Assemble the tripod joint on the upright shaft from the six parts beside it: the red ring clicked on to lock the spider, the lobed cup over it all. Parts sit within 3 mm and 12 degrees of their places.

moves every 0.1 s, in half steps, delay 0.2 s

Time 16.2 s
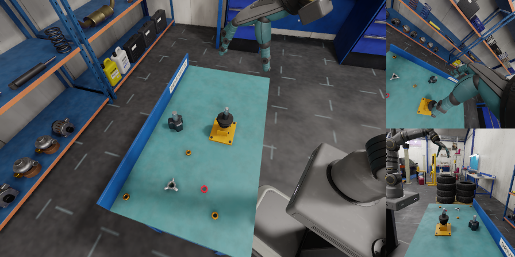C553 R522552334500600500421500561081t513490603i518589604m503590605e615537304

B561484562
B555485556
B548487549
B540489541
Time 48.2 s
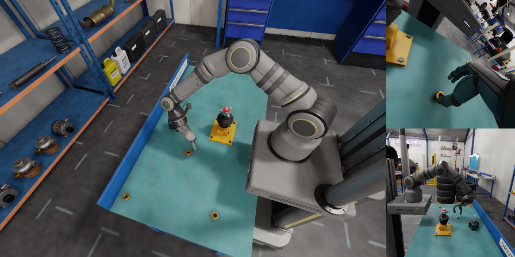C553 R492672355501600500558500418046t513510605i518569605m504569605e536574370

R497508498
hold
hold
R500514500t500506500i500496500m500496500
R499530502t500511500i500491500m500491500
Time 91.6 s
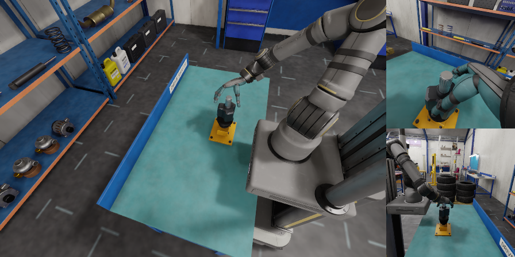C553 R533635385483583447404498529081t513491604i518589604m503588606e604546361

Ri500499500
Ri500498501
R499498502
hold
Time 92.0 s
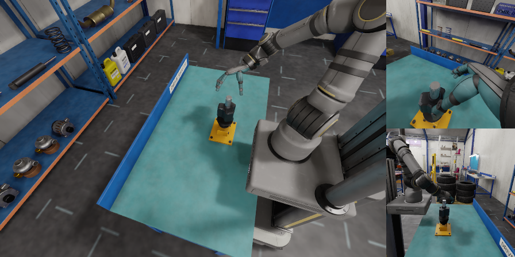C553 R535625390483583447404498529081t513491604i518589604m503588606e601543356

hold
hold
hold
R497500501
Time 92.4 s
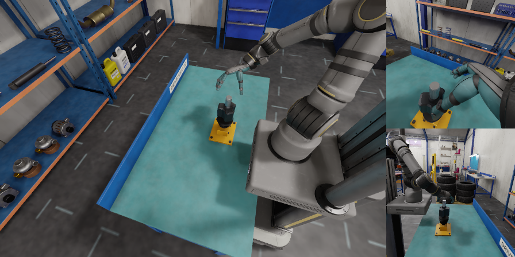C553 R535625391483583447404498529081t513491604i518587605m503588606e601543356

hold
hold
hold
hold
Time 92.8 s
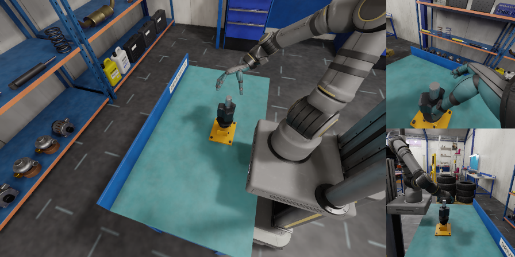C553 R535625390483583447404498529081t513491604i518587605m503588606e601543356

hold
hold
hold
hold
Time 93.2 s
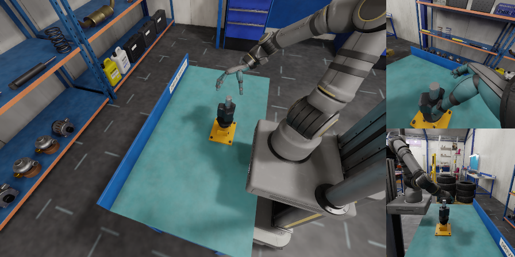C553 R535625391483583447404498529081t513491604i518587605m503588606e601543356

done
